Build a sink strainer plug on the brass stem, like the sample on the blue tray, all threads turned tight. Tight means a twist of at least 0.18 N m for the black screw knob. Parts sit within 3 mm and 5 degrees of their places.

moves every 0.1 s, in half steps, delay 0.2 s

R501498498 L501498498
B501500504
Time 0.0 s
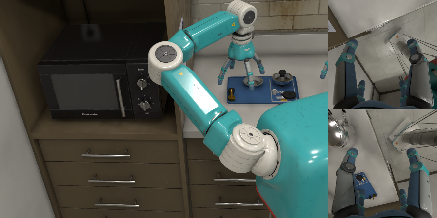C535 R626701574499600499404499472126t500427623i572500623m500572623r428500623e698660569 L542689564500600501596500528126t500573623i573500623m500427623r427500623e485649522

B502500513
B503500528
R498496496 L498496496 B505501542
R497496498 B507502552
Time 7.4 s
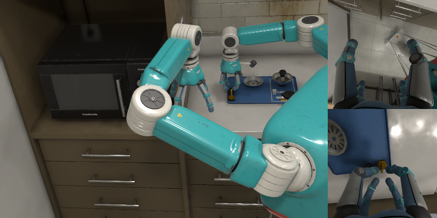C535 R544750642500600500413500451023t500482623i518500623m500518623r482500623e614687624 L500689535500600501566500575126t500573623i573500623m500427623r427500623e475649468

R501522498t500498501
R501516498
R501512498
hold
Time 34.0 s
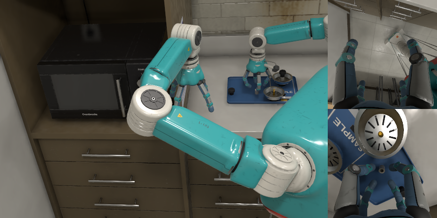C535 R571755649500600500400500501041t500472622i527500622m500526622r474500622e639686626 L500689535500600501566500575126t500573623i573500623m500427623r427500623e475649468

Rt500501500i499500500m500499500r501500500
Ri502500501m500503501r497500501
R501498498t500502501i500500501m500501501r499500501
R501502498t500502499i497500499m500496499r504500499
R501508498t500502500i498500500m500497500r503500500
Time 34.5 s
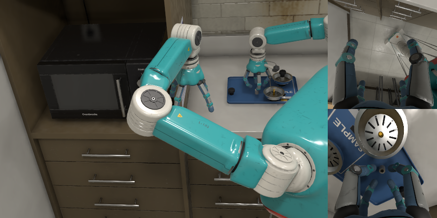C535 R571755649500600500400500501039t500474623i526500623m500526623r474500623e639686626 L500689535500600501566500575126t500573623i573500623m500427623r427500623e475649468

R501516498t500505500i496500500m500496500r504500500
R500520500t500503501i497500501m500497501r503500501
R502518501i499500500m500499500r501500500
R503512499t500503499i495500498m500494498r506500498
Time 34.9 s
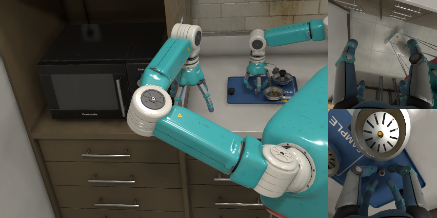C535 R571759649500600500400500501031t500478623i522500623m500522623r478500623e638688626 L500689535500600501566500575126t500573623i573500623m500427623r427500623e475649468

Rt500502500i498500500m500499500r501500500
Rt500503499i496500499m500496499r504500499
Rt500502500i500500501m500499501r501500501
Rt500504500i492500501m500497501r503500501
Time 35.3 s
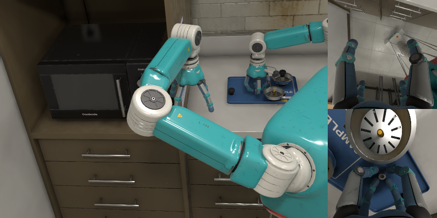C535 R571761649500600500400500501024t500481623i519500622m500518622r482500622e638689626 L500689535500600501566500575126t500573623i573500623m500427623r427500623e475649468

Ri497500501m500497501r503500501
Rt500504500i495500500m500495500r505500500
Rt500504501i496500500m500495500r506500500
Rt500504501i496500500m500496500
Rt500502499i495500498m500495498r505500498
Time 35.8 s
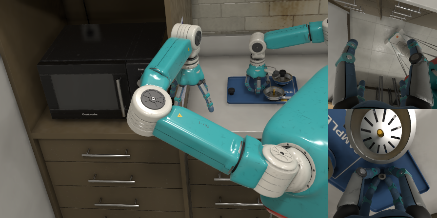C535 R571761649500600500400500501016t500485623i515500623m500515623r485500623e638689626 L500689535500600501566500575126t500573623i573500623m500427623r427500623e475649468

Rt500505496i491500494m500491494r509500494
Rt500506495i489500493m500489493r511500493
R501488498r511500494e500488500
R502476497t500507496i489500494m500490495r511500494
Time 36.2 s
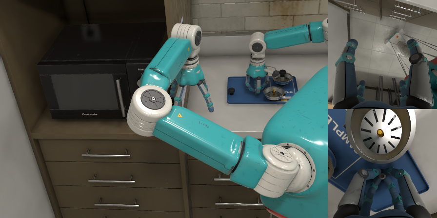C535 R571761649500600500400500501012t500487623i512500622m500512622r488500623e638689626 L500689535500600501566500575126t500573623i573500623m500427623r427500623e475649468

R510458490t500507497
R521446480r512500494
R533440467
R546442454m500489495
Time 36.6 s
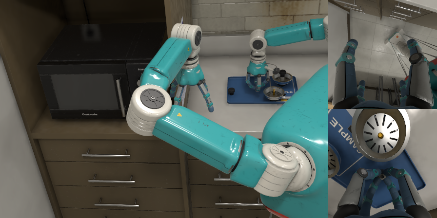C535 R572755647500600500400500501011t500487622i512500622m500512622r488500622e642684626 L500689535500600501566500575126t500573623i573500623m500427623r427500623e474649468

R549456451
R545474456
R532488468
R518494481
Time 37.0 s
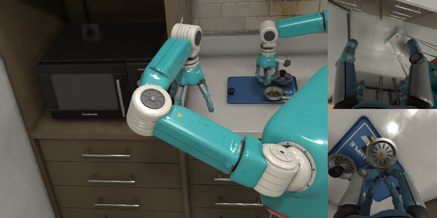C535 R582744638499600500400499501011t500487622i512500622m500512622r488500622e654677623 L500689535500600501566500575126t500573623i573500623m500427623r427500623e474649468

R510498490
R506498495
hold
hold
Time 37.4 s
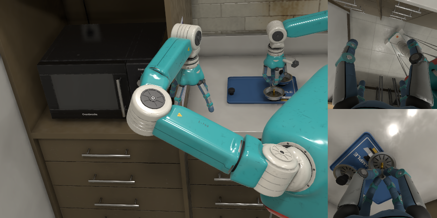C535 R585743634500600500400500501011t500487622i512500622m500512622r488500622e656676622 L500689535500600501566500575126t500573623i573500623m500427623r427500623e474649468

hold
R499510502
R499520502
R500522500
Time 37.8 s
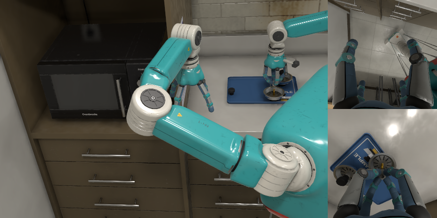C535 R585744635500600500400500501011t500487622i512500622m500512622r488500622e656676623 L500689535500600501566500575126t500573623i573500623m500427623r427500623e474649468

R500520500
R500516500
R503512499
R503514499
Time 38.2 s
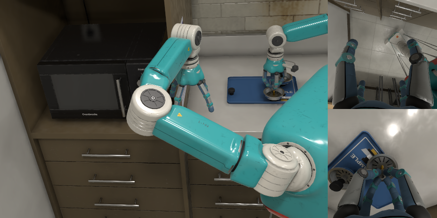C535 R585749635500600500400500501011t500487622i512500622m500512622r488500622e655678623 L500689535500600501566500575126t500573623i573500623m500427623r427500623e474649468

R501516498
R501516498
R501516498
R500512500
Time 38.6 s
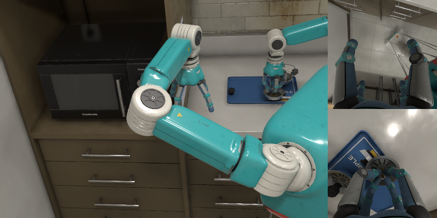C535 R585753635500600500400500501011t500487622i512500622m500512622r488500622e655680623 L500689535500600501566500575126t500573623i573500623m500427623r427500623e474649468

R500504500
hold
R501498498
hold
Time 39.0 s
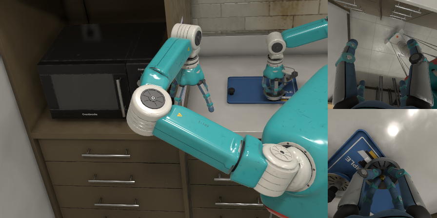C535 R585755635500600500400500501011t500487622i512500622m500512622r488500622e655681623 L500689535500600501566500575126t500573623i573500623m500427623r427500623e474649468

hold
Rt500503498i494499497m500494497r506499497
Rt500499500i499500500m500499500r501500500
Rt500499500i501500500m500502500r499500500
Rt500498500i503500500m500503500r497500500
Rt500497500i504500500m500504500r496500500
Rt500497500i503500500m500503500r497500500
Ri503500500m500503500r497500500
Rt500498500m500503500r497500500
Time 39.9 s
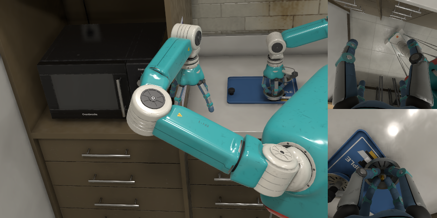C535 R585755635500600500400500501018t500484622i516500622m500515623r484500623e655681623 L500689535500600501566500575126t500573623i573500623m500427623r427500623e474649468

R500490500500490500500t500497500i503500500m500504500r497500500
R497480501500472500500t500497501i503500501
R483472507500456500500t500497501i503500501m500503501r497500501e485492504
R460468516500444500500r498500500e460494509
